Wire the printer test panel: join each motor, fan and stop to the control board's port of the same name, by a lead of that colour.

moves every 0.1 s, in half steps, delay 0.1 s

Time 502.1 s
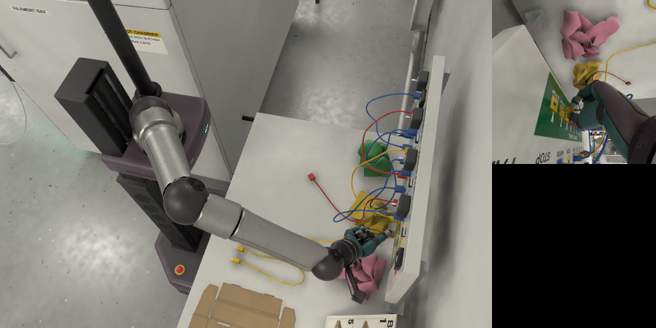C558 R555767346589507545480595525000t513539623i519559625m507545562r490543556l478541551e441690343

hold
hold
hold
hold
hold
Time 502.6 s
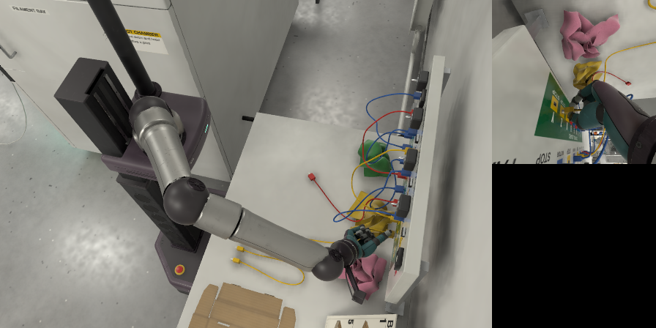C558 R555767346589507545480595525000t513539623i519559625m507545562r490543556l478541551e441691343

hold
R504494500502500500500
R506492498502500502500
R510492496502500504500
R512492497500500504500
R514494497
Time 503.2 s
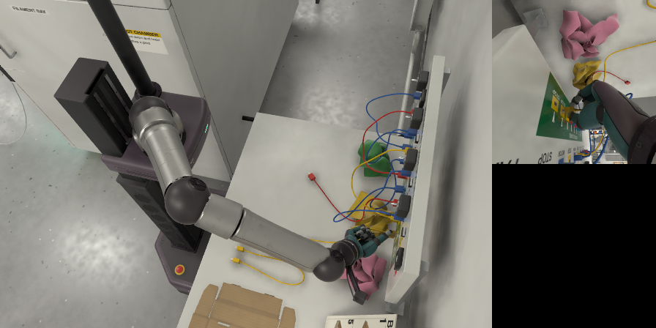C558 R556766346589508545478594526000t513540623i519560626m507545562r490543556l478541551e443691343

R514494497500500502500
R516494497
R514492497
hold
R510494498
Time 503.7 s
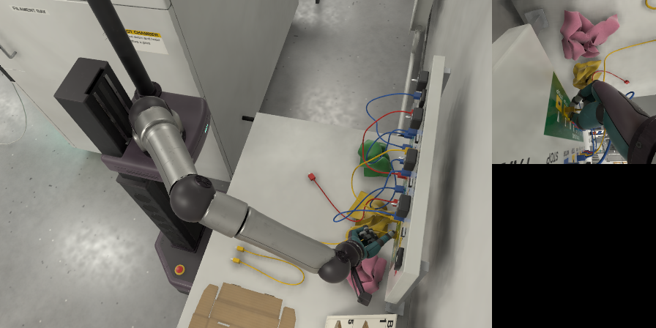C558 R557766346588510546476593526000t512541623i519560626m507545562r490543556l478541551e445691344

R504496500498502496500
R500498504498502494500t509517493i501478491
R500498504498502494500
R500498502
hold
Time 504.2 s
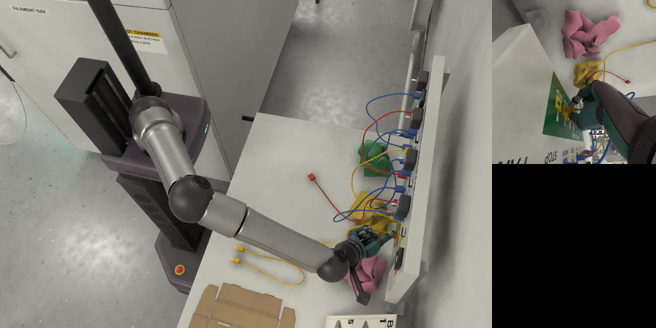C558 R557766346589508545478594526000t513540623i520560626m507545562r490543556l478541551e443691344

hold
R498498502500500500500
hold
hold
hold
R498498502
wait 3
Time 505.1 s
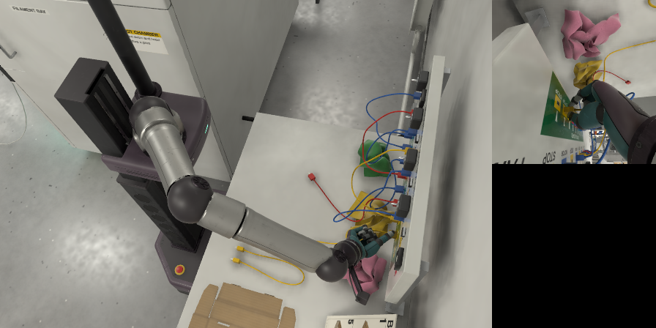C558 R557766346589508545478594526000t514540623i520559626m507545562r490543556l478541551e443691344

Rt505513495i499483493
Rt501504499i499495499
Rt500499500i501501500
Rt501497500i501503500
Rt501494500i501505500m500500501
Rt502488500i498509499m500499505r500500503l501498503
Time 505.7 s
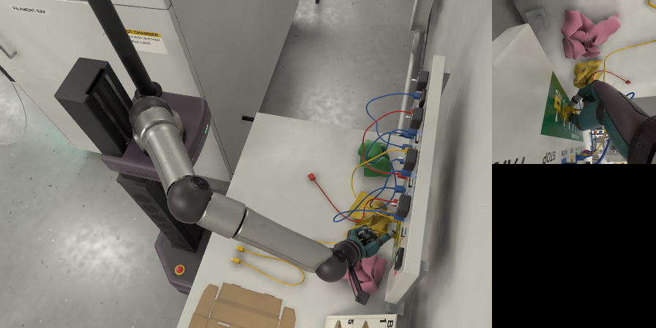C558 R557766346589508545479594526003t514536624i520563626m507545563r490543556l478541551e443691344

Rt501491501i497506500m500499506r500498506l500498505
Ri497502500m500500506r500499504l500499504
Ri497499500m499500506r500498505l500499505
Rm499499505r500499504
R496498498m500499504r500498503l501500503
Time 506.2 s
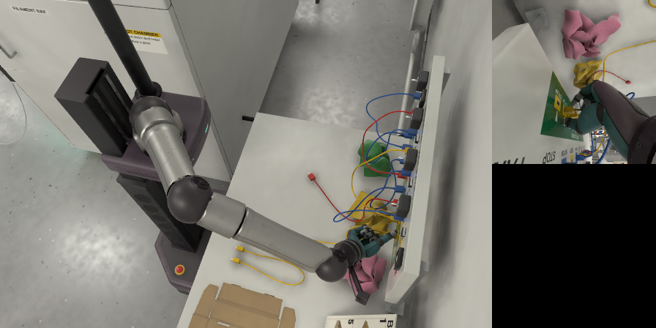C558 R557766346589508545479594526014t515527625i516568625m506544572r490541563l478539558e443691344

R489498481i499499500r500500502
R478498465r500500502
R458502450l500500501
R442502449498498498500
R426500463496492500500
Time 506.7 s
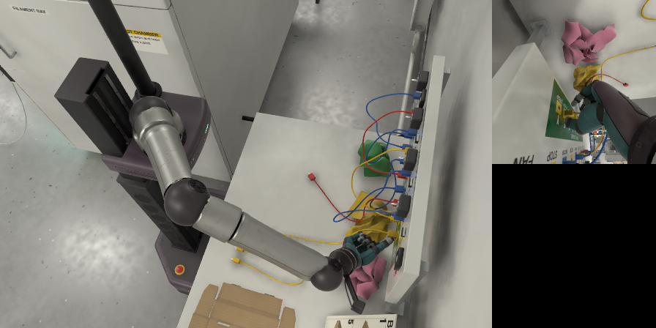C558 R549767338589508546479594526014t515527625i515567625m507543574r490540566l479539560e439691341

R415494482492480500500
R398494499486464501500
R383498511480448499500e452474492
R377504515474440497500e452476492
R381508517472436493500
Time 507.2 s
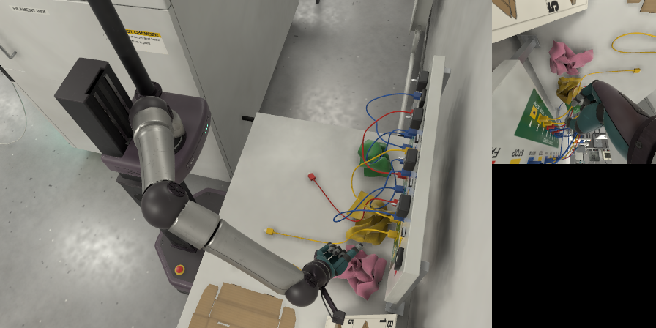C558 R528767338574514566475596509014t515527625i515567625m507543574r490540566l479539560e428686339

R391512519471436487500
R401516520469438483500
R409518516469440481500
R417520514469440479500
R427522513469440475500e464496494
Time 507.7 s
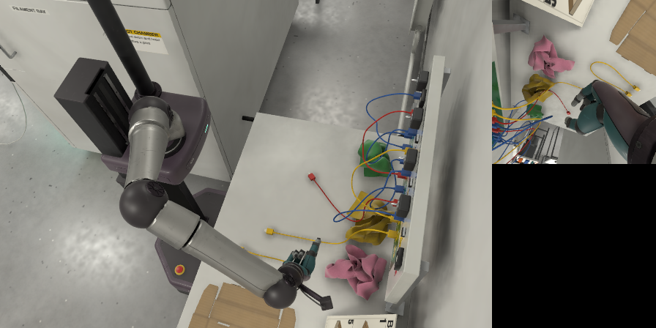C558 R504772342536526589493597475014t515527625i515567625m507543574r490540566l479539560e420681338

R433522511471442471500
R439522511471444469500
R445524512473444467500
R452526510476444465500
R456526508478444465500
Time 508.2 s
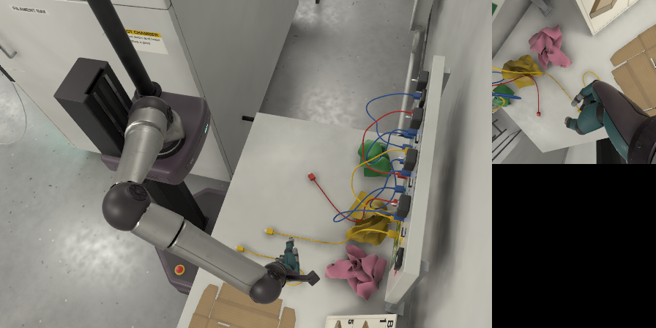C558 R491777344508538592526588461014t515527625i515567625m507543574r490540566l479539560e411682337

R460526508480446463500
R462526508480446461500e452532488
R466526508482446459500e451542486
R468526509484446459500
R470526509488444459500
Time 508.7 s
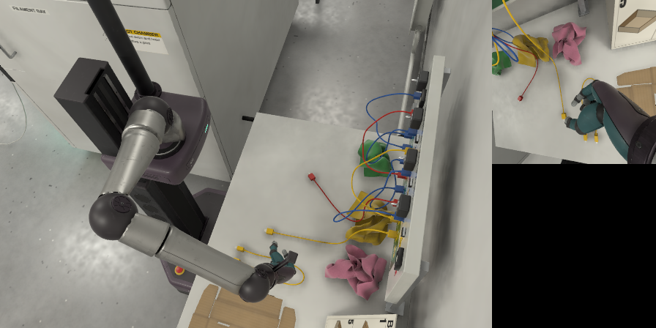C558 R483783345484553584565569469014t515527625i515567625m507543574r490540566l479539560e401689334

R472526509490444460500
R474526509494442460500
R474526509496442462500
R475526511498442462500e476566493
R475526513500442464500e486568493
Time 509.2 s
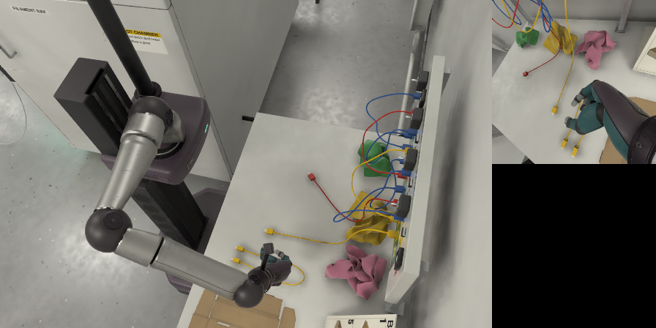C558 R476790346468564570589545500014t515527625i515567625m507543574r490540566l479539560e395701332

R475526513504440466500e494566496
R475524513505438468500e508562494
R477524515507436470500
R477524517509436472500
R477526519511436476500
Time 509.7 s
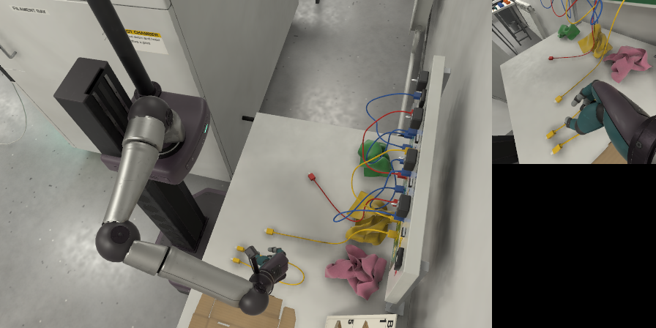C558 R471796348455571555587522543014t515527625i515567625m507543574r490540566l479539560e397715331

R475526521513434479500
R475526521515434483500e550542502
R475526521515434487500e558542503
R479526521514442491500
R481522517512450495500
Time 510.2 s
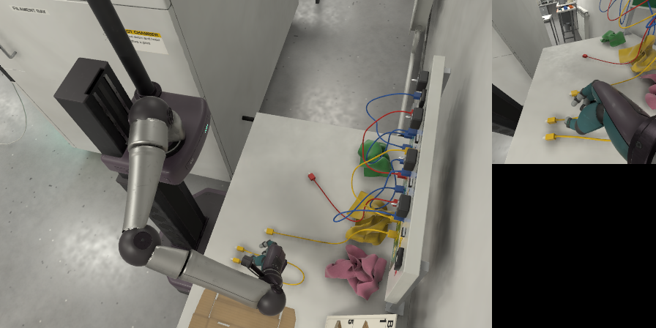C558 R465802351442573537558505581014t515527625i515567625m507543574r490540566l479539560e407724332

R485522515510460498500
R487520511508470500500
R492516508504482500500
R496508504502490500500
R498502502
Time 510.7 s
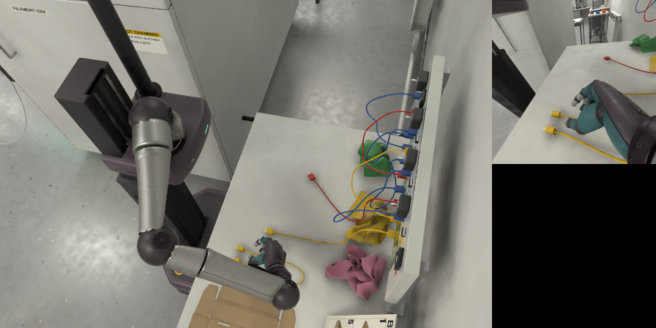C558 R463806353436571528540500592014t515527625i515567625m507543574r490540566l479539560e414727333

hold
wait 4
R500498504
hold
R500498504
hold
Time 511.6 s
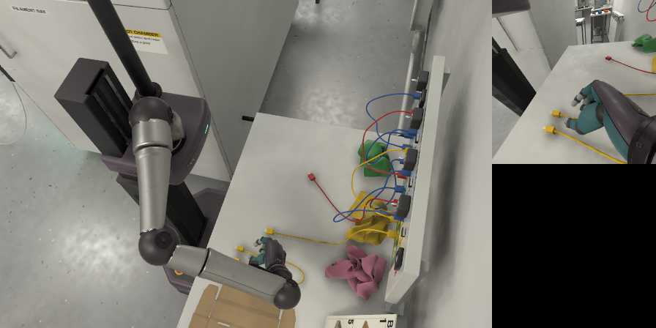C558 R463806353435571528539500592014t515527625i515567625m507543574r490540566l479539560e415727333

hold
R473506515500494500500
R451514524500488500500e474502497
R441520529500484502500e466502498
R449522524500486502500
R469526515
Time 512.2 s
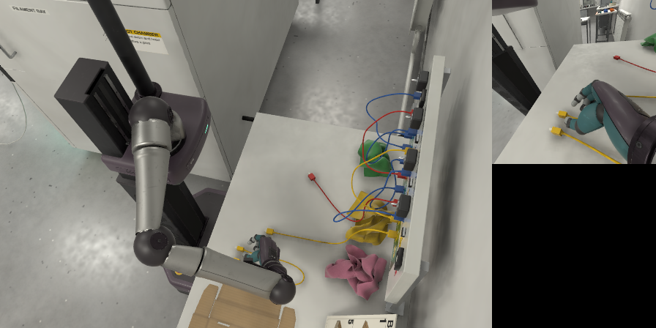C558 R455809357433571523533500594014t515527625i515567625m507543574r490540566l479539560e410727332

R486528507
R494526504
R498522502
R498512502
hold
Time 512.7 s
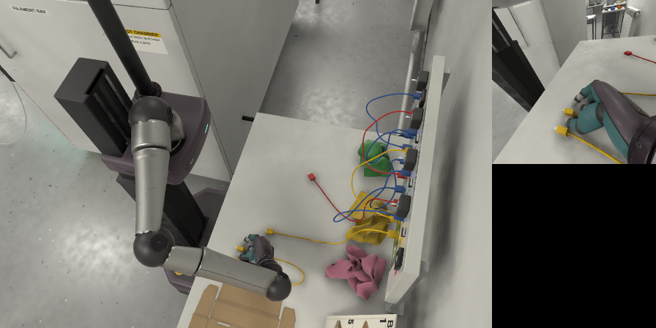C558 R453814358432570522531500595014t515527625i515567625m507543574r490540566l479539560e411730333

hold
hold
Rt500506500i500495500
hold
Rt500506500i500494500
Rt500505500i501494500
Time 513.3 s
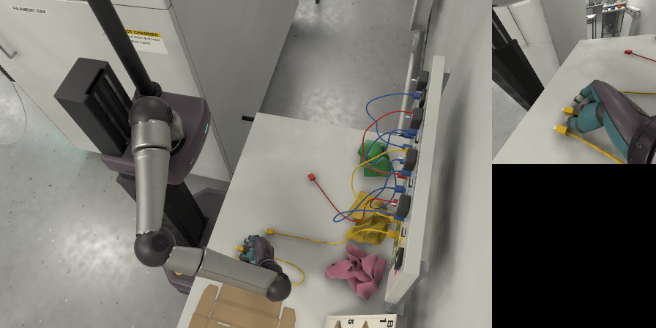C558 R453815358432570522531500595007t515532625i515563626m507543574r490540566l479539560e411730333

Rt500505500i501494500
Rt500505500i501494500
Rt501504498i501495498
Rt501513495i502488495m500500498r500500498l500500498
Rt502521492i503481492m500500497r500500497l501500497
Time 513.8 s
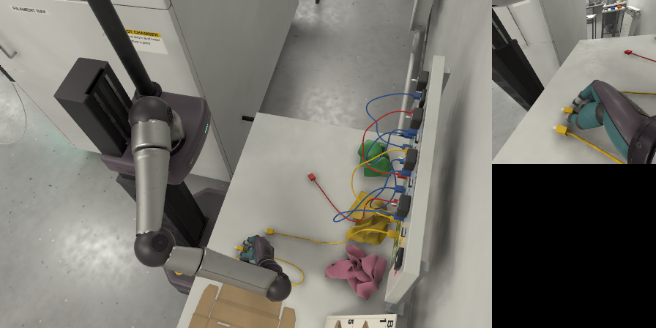C558 R453814358432570522531500595000t515535624i516558625m507543574r490540566l479539559e411730333

Rt502522491i503479491m500500497
R498496502m500500497r500500497l501501497
R498484502t503521492m500500497r500500497
R500468502i492485493m500500497l500500498
R500440502t508516494i491487494m500500497r500500497l500500498e482466493
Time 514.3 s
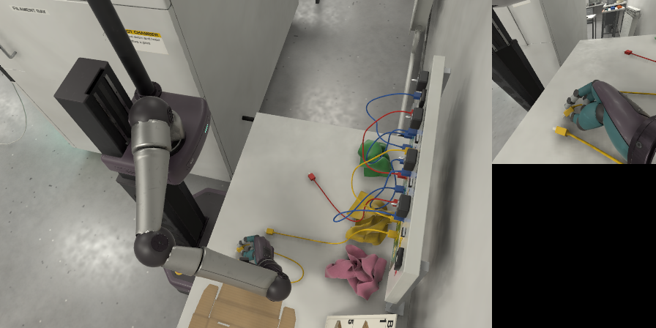C558 R453812358432570522531500595000t508544621i527552624m507544569r490540561l479540555e410728333

R500424502e476456493
R498438502t511515495i497481491m500500497r500501497l500501498
R498466502
R498490502500500500500i503478490m500500497r499501498l500501498
hold
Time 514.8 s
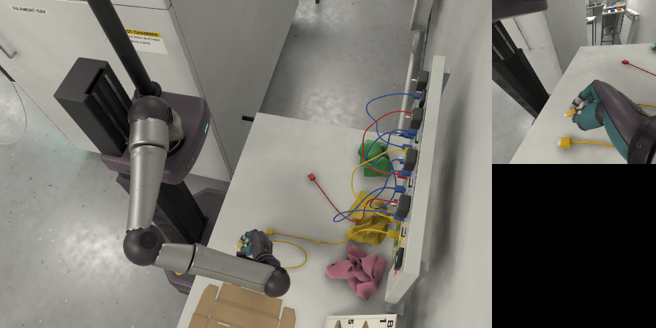C558 R453802358433571522531500595000t504539623i516556625m507544565r490541558l479541552e407722332

hold
Rt513521492i504480491m500501499r500501499l500501499
hold
hold
R500490502t513520493i504482492r500501499
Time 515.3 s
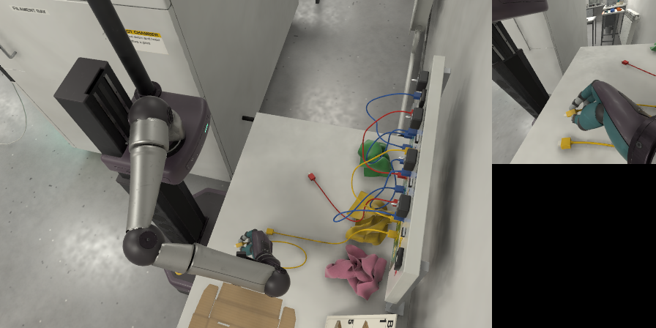C558 R453802358433571522531500595000t504538623i516555625m507545563r490542556l478542551e407722332

R500480502t512517495i503484494
R500472502t512515496i502486495
R498470502t511514496i501487495
R498474502t510513496i501488495
R498480502t509513496
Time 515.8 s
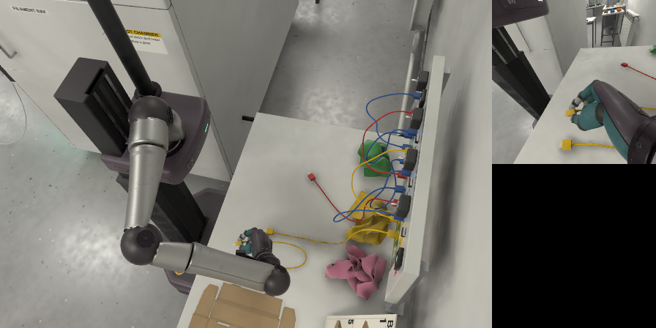C558 R453797358433571522531500595000t507538623i518556626m507545563r490543556l478542551e406719331

R498488502i501488495
Rt507513497
Ri501489496
hold
Rt506512496
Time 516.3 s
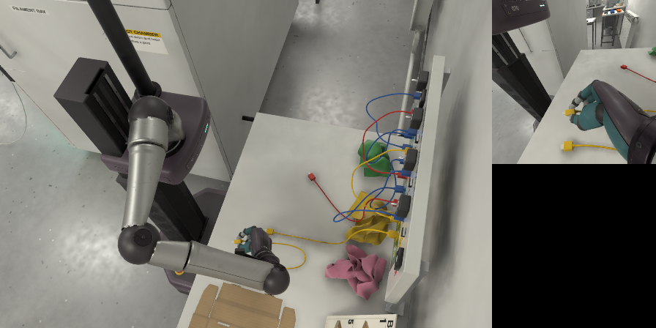C558 R453796358433571522531500595000t508537624i517556626m507545563r490543556l478542551e406718331

R500498502
hold
Rt505512497
hold
hold
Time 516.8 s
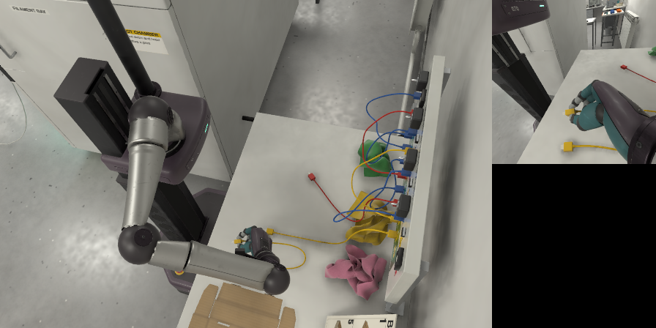C558 R453796358433571522531500595000t507537624i517556626m507545563r490543556l478542551e406718331

hold
hold
hold
R498532502
R498564502e512544505
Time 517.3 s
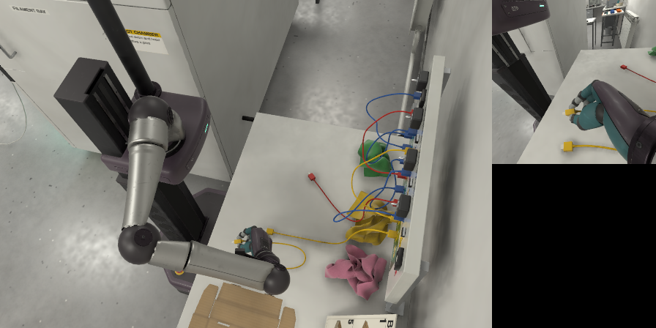C558 R453796358433571522531500595000t507537624i517556626m507545563r490543556l478542551e407719331

R498584502e518556507
R498578502t504512497e520552507
R498558502e514536507
R498538504e510522504
R498520502e506512502
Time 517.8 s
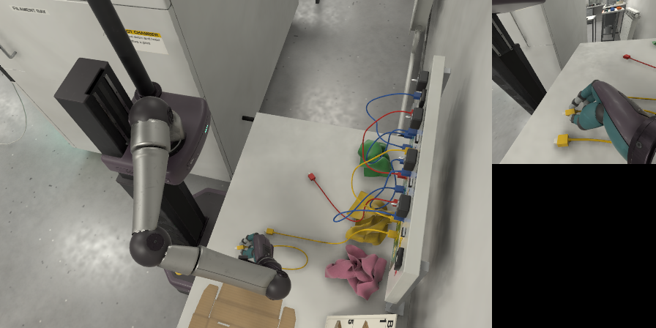C558 R453811358432570522531500595000t506538624i517556626m507545563r490543556l478542551e410728333

Re500510502
hold
hold
hold
hold
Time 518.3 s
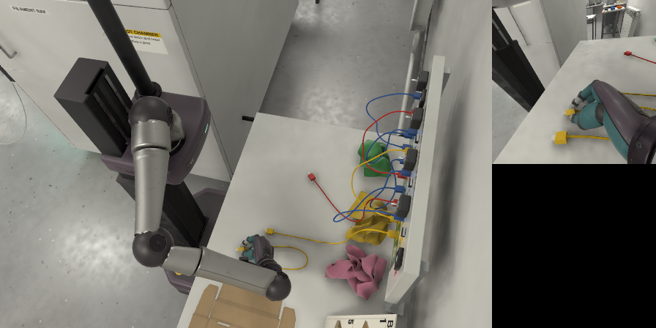C558 R453813358433571522531500595000t506538624i517556626m507545563r490543556l478542551e410730333

hold
Rt503507498i500493498
Rt501502500i500498500
Rt500498500i500501500
Rt500496500i500503500
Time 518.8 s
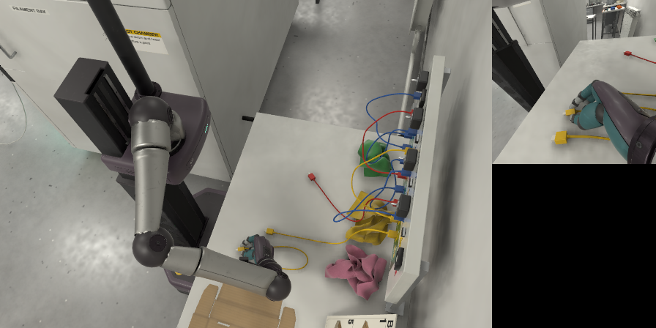C558 R453813358433571522531500595000t506536624i517558626m507545563r490543556l478542551e410730333

Rt502493500i500506499m500500501r500500501l500500501
Rt506492500i499508499m500499505r500499504l500498504
Rt507495500i499505499m500500506r500497505l500499503
Rt506498500i499502500m500500506r500498506l500499504
Ri499500500m500500506r500499503
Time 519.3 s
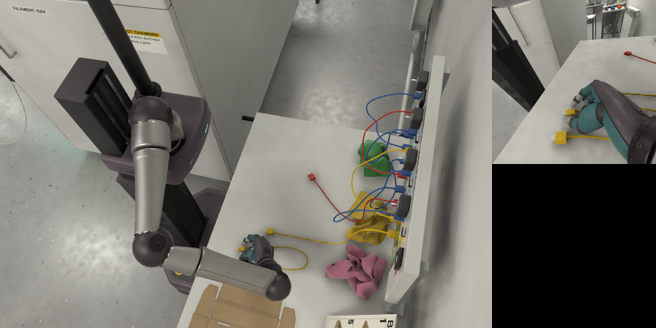C558 R453813358433571522531500595011t513528624i516565625m507544569r490540561l478541554e410730333

Rm500499504r500500502l501498504
R500500502m499499503r500500502
R500504502t501501500l501499503
Rm500500501r500500502
R498504502r500500502
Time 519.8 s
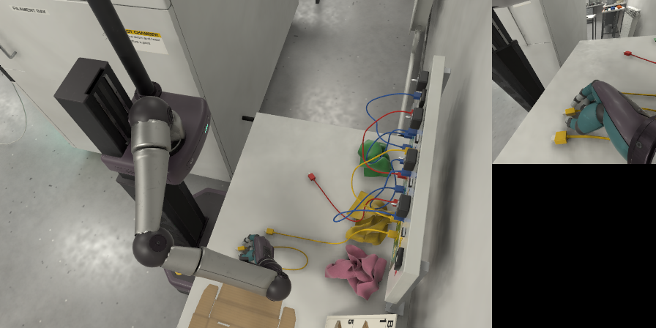C558 R453813358433571522531500595010t514529624i516565625m506543573r490540564l479539559e410730333

hold
hold
hold
R500500504500484500500t500497500i499502500
R500500508500468500500
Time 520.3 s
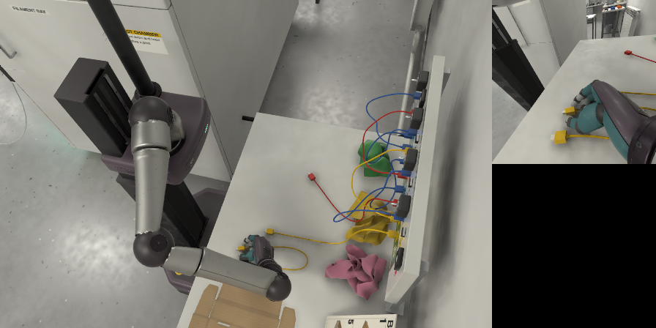C558 R453814358432571520529500596010t515529624i515565625m507543574r490540566l479539559e411730333

R502500510500460500500
R502500508500460500500i500501500
R502500506498468500500
R500500504498474500500
hold
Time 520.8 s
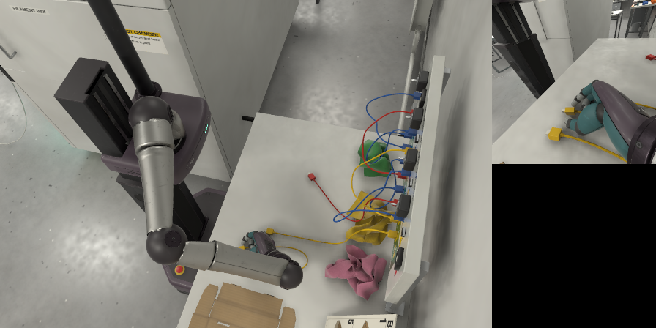C558 R453814358429571503504500600014t515526624i515567625m507543574r490540566l479539559e421728334

R498500504500492500500
hold
R498500502
hold
hold
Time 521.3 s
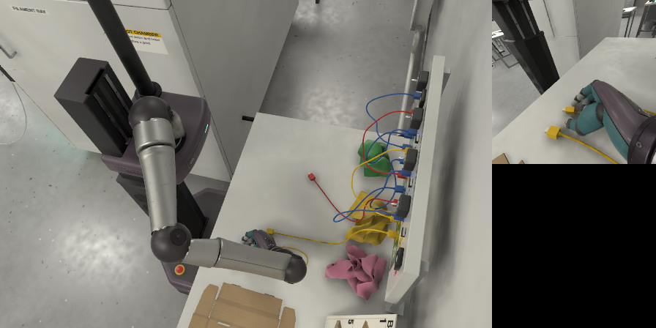C558 R453815358429571499499500600014t515526624i515567625m507543574r490540566l479539559e422728334

Rt500504500i500496500
hold
Ri500496500
Rt500503500i500496500
Ri500496500
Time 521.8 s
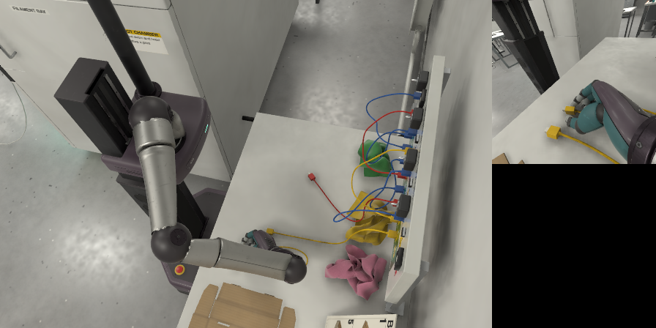C558 R453815358429571499499500600007t515531624i515563625m507543574r490540566l479539559e422728334

Rt500503500i500496500
Rt500503500i500495500
Rt500503500i500495500
Rt500501501i500499500
Rt501506498i501493497
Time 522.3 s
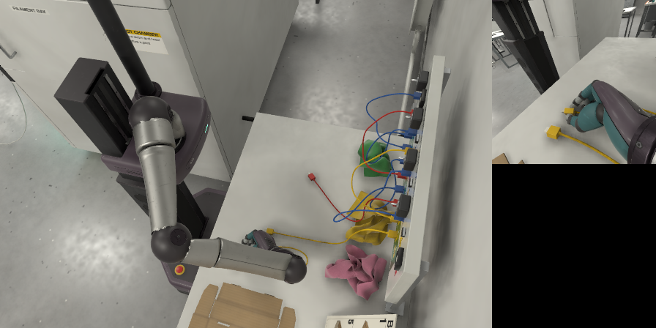C558 R453815358429571499499500600003t515533625i516558626m507543574r490540566l479539559e422728334

Rt502514495i503486494m500500497r500500497l500500498
Rt502520492i503481492l501500497
Rm500500497r500500497
Rm500500497r500500497l501501497
Ri504481492m500500497r500500497
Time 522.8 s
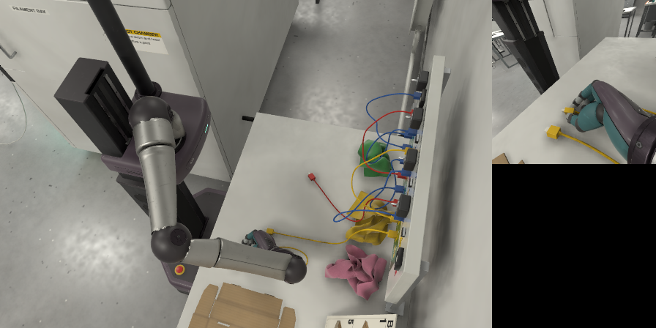C558 R453815358429571499499500600000t515535623i516557625m507543570r490540562l479539556e422728334

Rm500500497r500500497l500500498
R500490502m500500497r500500497l500500498
R500476502
R500454502m500500497r500501498l500501498e484476493
R498430502
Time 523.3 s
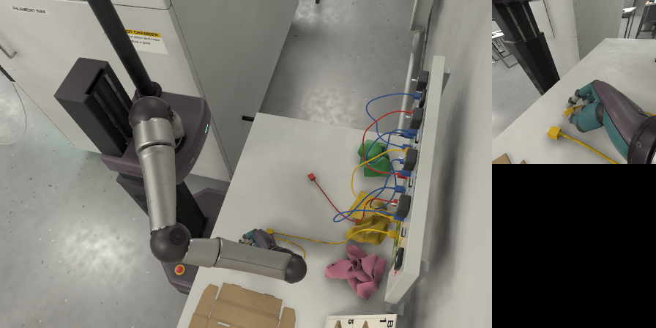C558 R453811358429571499499500600000t511537622i526554625m507544566r491540558l479540553e421726334

R498428502
R498452502i494484493m500501498r499501499l500501499
hold
R498494502
Rt506516495i499480491r500502499
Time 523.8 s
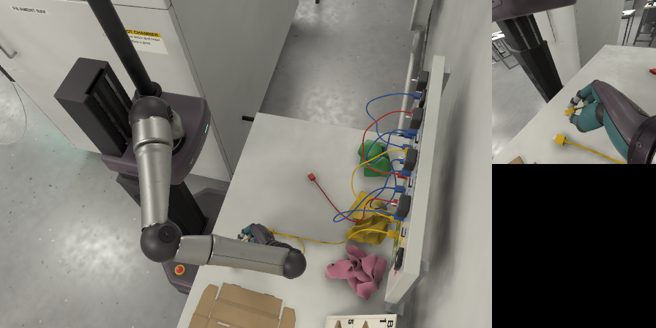C558 R453802358429571499499501600000t510537622i520556626m507545563r490541557l478541551e419720333

hold
hold
Rt504519493
hold
Rt502519493i504480491m500501500
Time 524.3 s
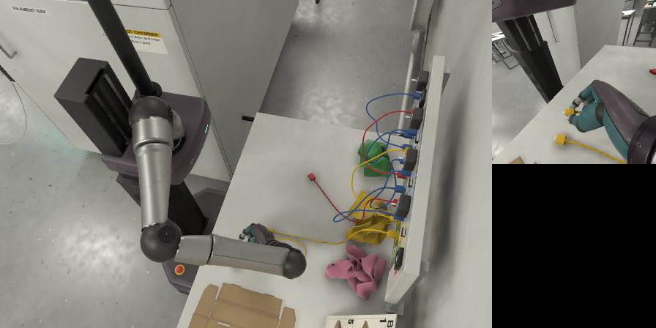C558 R453802358429571499499500600000t511535623i516556625m507544563r490543556l478541551e419720333

hold
hold
hold
Rt503518494
R500496502500502500500
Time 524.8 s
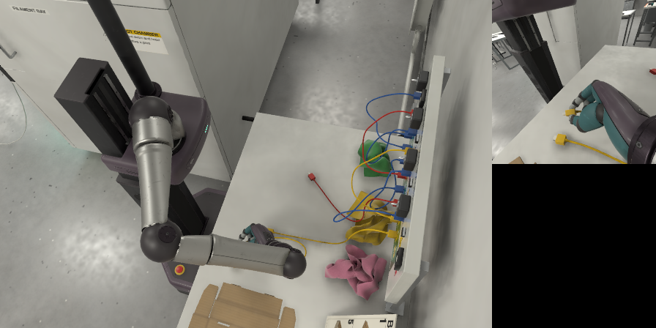C558 R453802358429571499499500600000t508535623i516555625m507545563r490543556l478541551e419720333

R502480498494514498500
R504458494488530495500t504518494
R510444490482544495500
R517438489480552495500
R525442485478556497500e444458496
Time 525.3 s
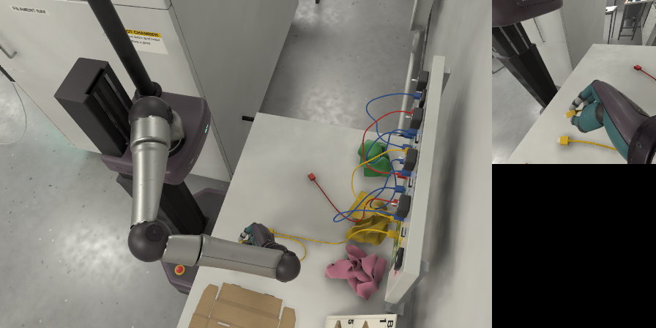C558 R455794357432572508521509597000t505535623i516554624m507545563r490543556l478541551e411713331

R529444483478556499500t505518494
R533448481480558503500
R537452482480560505500
R539456484480564509500
R541460484479564513500e478456507
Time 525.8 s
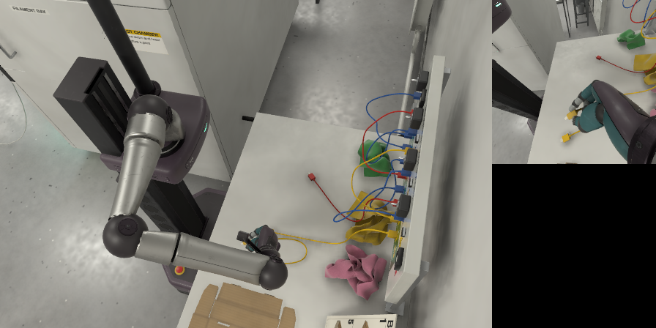C558 R463783354437573526560524576000t501536622i517552624m507545563r490543556l478541551e402703331

R543466484481566517500t515519495i503484493
R545468484483566521500
R545470484483566525500
R545474484485566527500
R545478484487568531500e524454511
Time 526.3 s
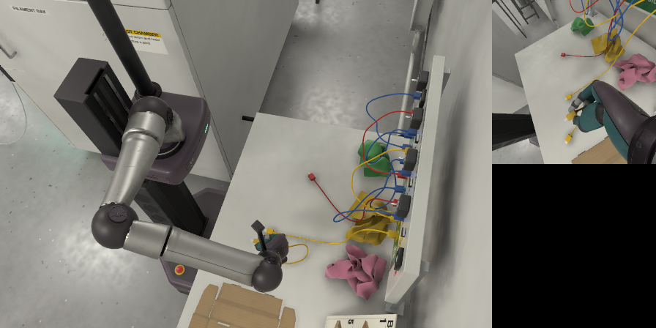C558 R473776350443568546582545535000t501537622i518550623m507545563r490543556l478541551e402692333

R547480484488568536500e530460511
R545482484490568540500
R547484486492566542500
R545484486494566544500
R547486486496566546500
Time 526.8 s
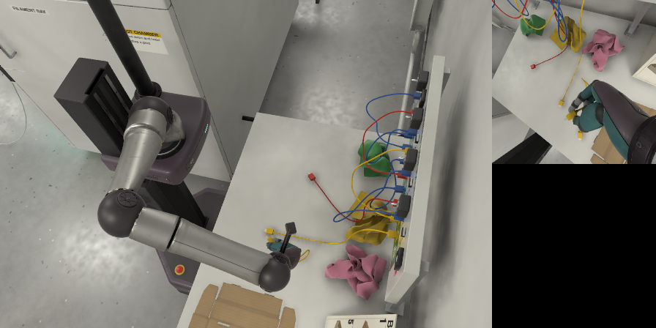C558 R483772347454556569571569491000t501537622i518550623m507545563r490543556l478541551e411684336

R547486486498568546500e557482515
R547488486502568546500
R545488484504566544500
R547488484508566544500
R547490484510566542500
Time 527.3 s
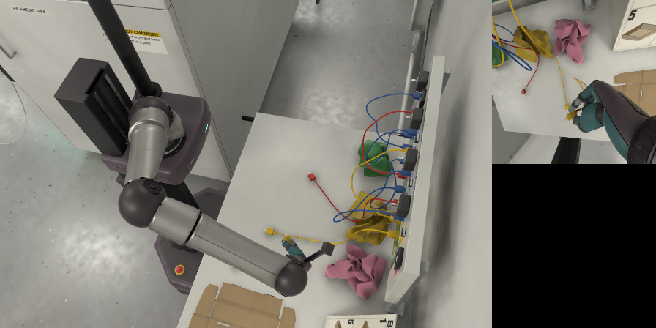C558 R496769344480541589527590465000t501537622i518550623m507545563r490543556l478541551e423681339

R549492486512566541500
R549492486514566539500
R551494488514566535500e534522502
R553494486517566531500e526526499
R555496486519566527500e520528497
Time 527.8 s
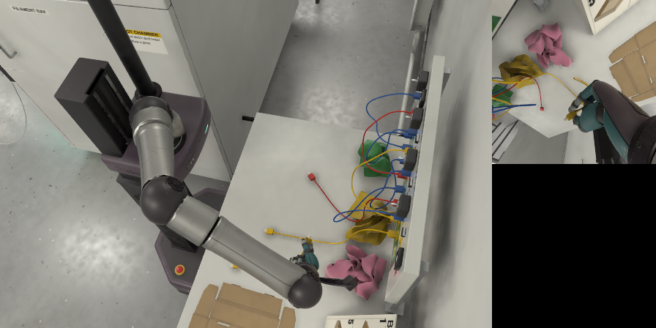C558 R507767341513531594489595471000t501537622i518550623m507545563r490543556l478541551e432685341

R557496487521564523500e518526499
R561498489521564519500e514522499
R562500491519562515500e510522496
R564502491522562511500
R566500493522560507500
